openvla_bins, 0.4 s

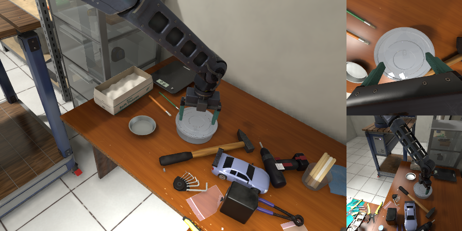R 88 12 905, -10 71 70, 99 14 0, 108. Camera 692, 10 -71 -70

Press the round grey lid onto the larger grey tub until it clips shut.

128 116 116 128 128 128 250
